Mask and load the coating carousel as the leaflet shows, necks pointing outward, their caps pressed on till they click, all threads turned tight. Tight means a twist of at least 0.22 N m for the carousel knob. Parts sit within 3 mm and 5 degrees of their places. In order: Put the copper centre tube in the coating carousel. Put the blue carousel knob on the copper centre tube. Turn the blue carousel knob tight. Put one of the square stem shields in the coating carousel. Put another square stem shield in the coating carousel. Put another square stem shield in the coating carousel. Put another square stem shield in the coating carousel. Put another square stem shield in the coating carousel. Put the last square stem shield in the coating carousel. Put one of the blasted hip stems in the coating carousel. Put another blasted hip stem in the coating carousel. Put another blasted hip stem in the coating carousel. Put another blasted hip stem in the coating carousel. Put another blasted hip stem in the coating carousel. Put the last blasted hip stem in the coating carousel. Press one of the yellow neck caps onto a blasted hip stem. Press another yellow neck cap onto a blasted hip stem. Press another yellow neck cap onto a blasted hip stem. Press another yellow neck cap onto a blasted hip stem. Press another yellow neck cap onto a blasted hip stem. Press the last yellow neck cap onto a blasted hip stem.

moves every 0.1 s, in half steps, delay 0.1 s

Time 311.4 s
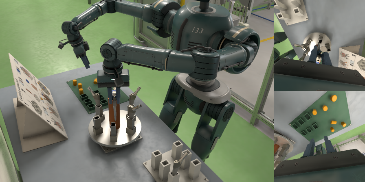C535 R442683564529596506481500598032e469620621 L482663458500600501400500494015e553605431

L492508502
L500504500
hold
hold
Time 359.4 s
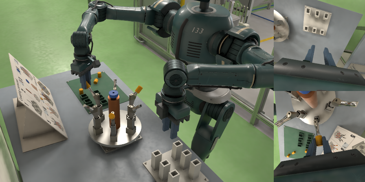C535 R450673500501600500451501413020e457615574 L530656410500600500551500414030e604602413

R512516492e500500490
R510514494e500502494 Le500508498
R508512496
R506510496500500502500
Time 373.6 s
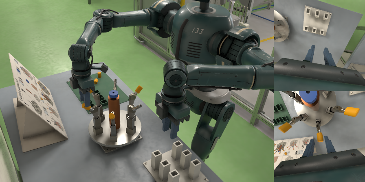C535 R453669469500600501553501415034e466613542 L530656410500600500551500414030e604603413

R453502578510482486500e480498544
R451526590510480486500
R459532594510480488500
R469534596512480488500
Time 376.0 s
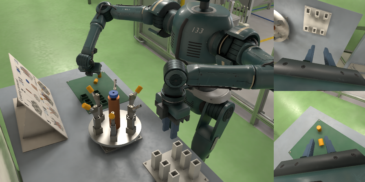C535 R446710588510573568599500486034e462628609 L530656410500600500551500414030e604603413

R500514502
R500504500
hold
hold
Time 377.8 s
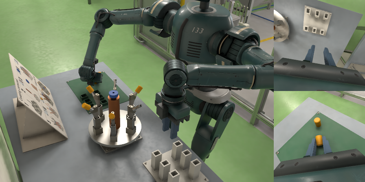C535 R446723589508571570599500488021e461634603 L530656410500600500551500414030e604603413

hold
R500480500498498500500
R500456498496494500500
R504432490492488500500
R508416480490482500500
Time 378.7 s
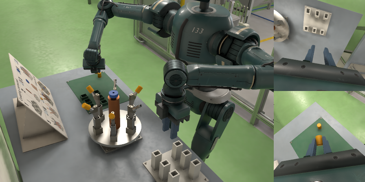C535 R450700581496579561600500506020e464623614 L530656410500600500551500414030e604603413

R549448424486478498500
R553454418486478496500
R555462417486478494500
R553468414484478494500
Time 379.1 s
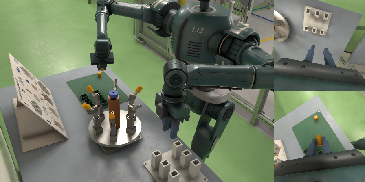C535 R460688565488585551597500523020e462620609 L530656410500600500551500414030e604603413

R553470412484478494500e483478434
R555470413486478494500
R555468415486478494500
R553468412486478494500
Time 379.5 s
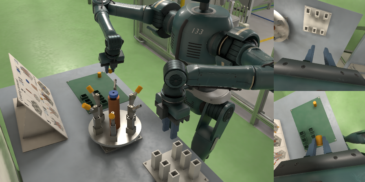C535 R472681546484591539592500540020e458616595 L530656410500600500551500414030e604604413

R553470410486478492500
R551470408486478490500
R549468408486478490500
R549468408486478492500
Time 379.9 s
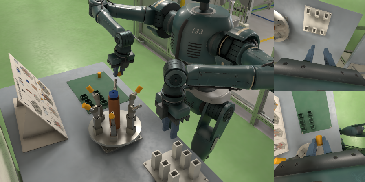C535 R484674526483595526584499555020e457612577 L530656410500600500551500414030e604603413

R547468408488478490500e513480424
R545468408488478490500
R543468404488478490500
R541470406488478488500
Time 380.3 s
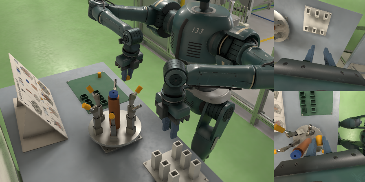C535 R494666506487598515573499568020e460608560 L530656410500600500551500414030e604603413

R539468404488478488500
R535468404488476488500
R531468404490476488500
R527472408490480488500
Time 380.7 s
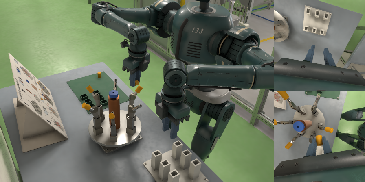C535 R502659485494600506560499580020e466608545 L530656410500600500551499414030e604603413

R521492426492484490500
R512510448494488494500
R504514474496494498500
R500508494
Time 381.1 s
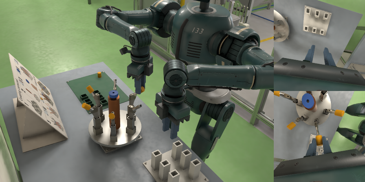C535 R507657469501600500550499587020e472609535 L530656410500600500551500414030e604603413

R498504500
hold
R500502500
hold
hold
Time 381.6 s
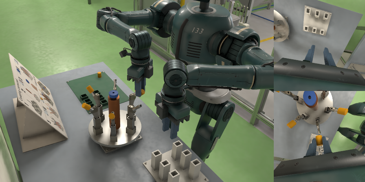C535 R507658468501600499549500587020e472610534 L530656410500600500551500414030e604603413

hold
R508514496
R516528490
R520534488500500498500
R518534490
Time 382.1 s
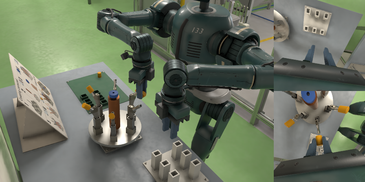C535 R509662467501600500549500587020e473611533 L530656410500600500551500414030e604603413

R508534496
R496532502
R490524506
R488518508
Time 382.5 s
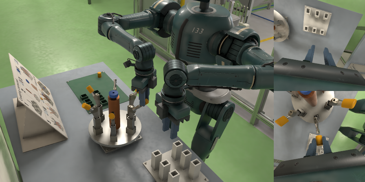C535 R511669466502600499549499587020e473615531 L530656410500600500551500414030e604603413

R486516508
R486516506
R488516506
R488516506
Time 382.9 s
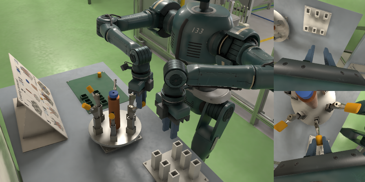C535 R508673467502600499549499587020e471617534 L530656410500600500551500414030e604603413

R490516506
R490516506
R490518506502500502500
R488526506
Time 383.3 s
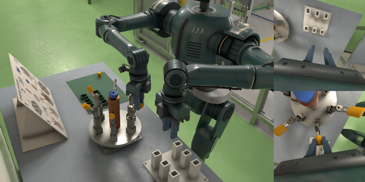C535 R506675468502600499549500587020e470619535 L530656410500600500551500414030e604603413

R490526506502500502500
hold
hold
hold
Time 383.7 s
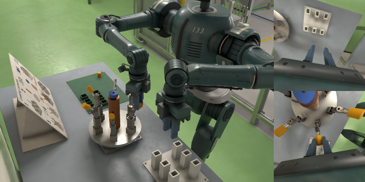C535 R506675469502600498549500587020e469619536 L530656410500600499551500414030e604603413

R498512500
R506500498
R506494498502500500500
R504490498
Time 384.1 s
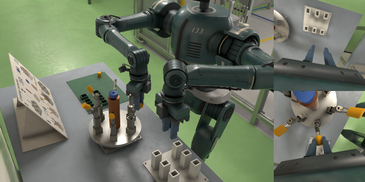C535 R506675469501600500549500587020e470618535 L530656410500600500551500414030e604603413

R500492500
hold
hold
hold
hold
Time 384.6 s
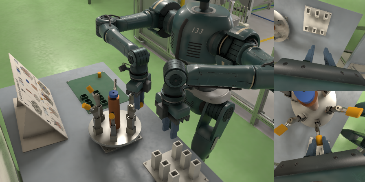C535 R506674468502600500549500587020e470618535 L530656410500600500551500414030e604603413

R500502500
R500506500
R500508500
R500506500500500500513
hold
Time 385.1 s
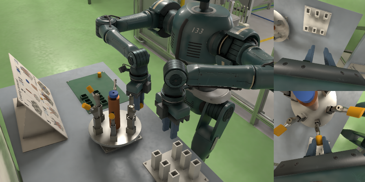C535 R506675468502600499549500587021e470618535 L530656410500600500551500414030e604603413

hold
hold
R500496500
R500476500
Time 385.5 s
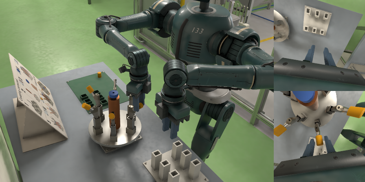C535 R506676468502600500549499587033e470619535 L530656410500600500551500414030e604603413

R500452502
R500426508498494496503
R498412520496488490500
R492434550494486488500
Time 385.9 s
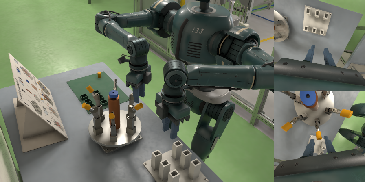C535 R506663470504600498546500589036e470614536 L530656410500600500551500414030e604603413

R483466582494486488500e455492588
R479502598494486486500e453514602
R475524602496486486500
R471536600496486486500
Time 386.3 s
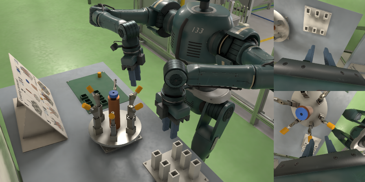C535 R503658487514599494536500593036e461612553 L530656410500600500551500414030e604603413

R467538600496486486500
R465538600498486486500
R463538598498486486500
R459536596498486486500
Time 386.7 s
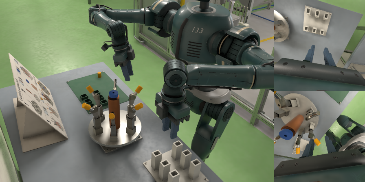C535 R495665509525597493526500597036e456622579 L530656410500600500551500414030e604603413

R457536596498484488500
R457536596498484488500
R455536594498486486500
R453534594500486486500
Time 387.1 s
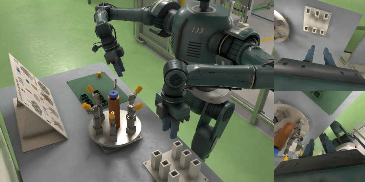C535 R486673530535593495515500599036e461627605 L530656410500600500551500414030e604603413

R451534594500486488500
R451534594500486488500
R451534592500486486500
R449534592500484486500
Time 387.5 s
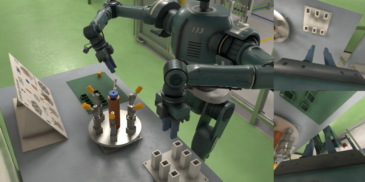C535 R475681551545589498505500600036e470628622 L530656410500600500551500414030e604603413

R449534592500484488500
R447534592502486488500
R447534590502486486500
R447534590502484486500
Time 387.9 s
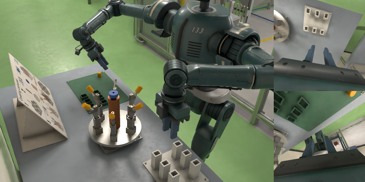C535 R464688571555584504494499600036e475628629 L530656410500600500551500414030e604603413

R447536590502484488500
R447540588502484488500e490506488
R451548586504484488500e482510478
R457562578504486488500
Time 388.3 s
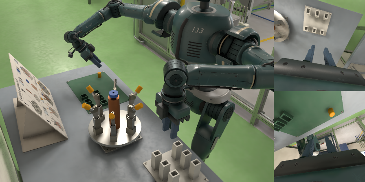C535 R453696591563577511483500599036e475629629 L530656410500600500551500414030e604603413

R467574564504486488500
R482572542504488492500
R494562522502490496500
R500540508502494498500
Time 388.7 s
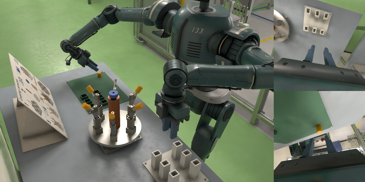C535 R447711603568571518474500597036e470635621 L530656410500600500551500414030e604603413

R500518500
hold
hold
R500500500
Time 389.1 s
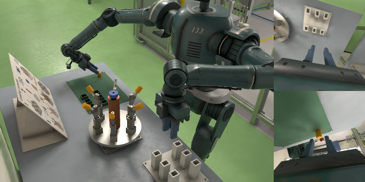C535 R447715604568571520473499596036e469638619 L530656410500600500551500414030e604603413

hold
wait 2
R510516502
R518532506
R518536506
